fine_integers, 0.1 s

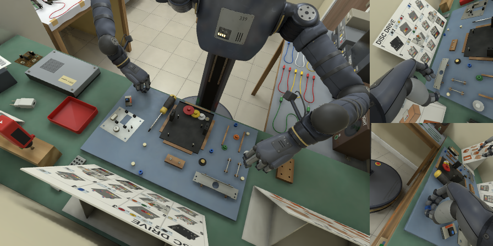R 317 -307 28, 1 6 -100, 13 99 6, 5, tips 16 36 124, 23 58 125, 6 54 126, -10 41 58, -22 40 53. L 575 170 165, 0 0 -100, -61 79 0, 35, tips 15 -22 125, 24 -72 126, 7 -72 125, -9 -40 66, -21 -39 60. Camera 869 -32 708, -54 -6 -84, -26 96 10
31750,-30652,2779,2049,31249,910,480,1561,3600,12445,2316,5786,12490,581,5373,12555,-979,4061,5815,-2162,4045,5302,57454,16952,16483,10153,-29722,-30,3479,1502,-2207,12459,2366,-7206,12578,667,-7165,12510,-948,-4012,6641,-2096,-3904,5973

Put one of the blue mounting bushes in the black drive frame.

31761,-30658,3166,2048,31249,911,0,1642,4558,12174,2240,5382,12348,560,4885,12340,-979,4161,5615,-2162,4145,5102,57456,16952,16480,10154,-29722,-31,3523,1492,-2213,12462,2362,-7201,12580,670,-7156,12511,-950,-4017,6647,-2077,-3902,5982
